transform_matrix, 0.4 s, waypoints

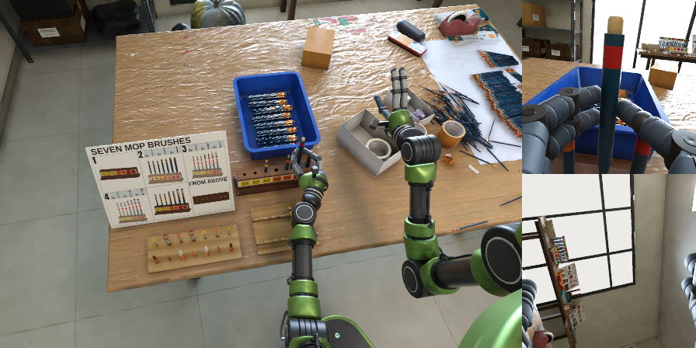R 598 -462 1159, 88 -41 26, -23 11 97, 126, tips 0 -75 146, 12 74 147, -12 74 147. L 658 -227 938, 94 -33 0, -33 -94 0, 11, tips 0 14 145, 12 -14 146, -12 -14 146. Base. Camera 195 296 1912, 41 -32 -85, -57 -82 3
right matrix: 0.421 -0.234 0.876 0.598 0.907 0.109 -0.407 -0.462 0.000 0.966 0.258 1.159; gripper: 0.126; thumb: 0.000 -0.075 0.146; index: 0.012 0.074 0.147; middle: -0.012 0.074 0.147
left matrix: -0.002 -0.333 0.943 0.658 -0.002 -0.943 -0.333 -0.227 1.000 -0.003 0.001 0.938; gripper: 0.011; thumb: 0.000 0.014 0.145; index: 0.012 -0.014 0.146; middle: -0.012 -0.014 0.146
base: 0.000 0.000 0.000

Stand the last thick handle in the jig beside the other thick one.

right matrix: 0.421 -0.235 0.876 0.598 0.907 0.111 -0.406 -0.462 -0.001 0.966 0.260 1.159
left matrix: -0.010 -0.333 0.943 0.658 -0.006 -0.943 -0.333 -0.227 1.000 -0.009 0.007 0.909; gripper: 0.000; thumb: 0.000 0.006 0.142; index: 0.012 -0.006 0.143; middle: -0.012 -0.005 0.143
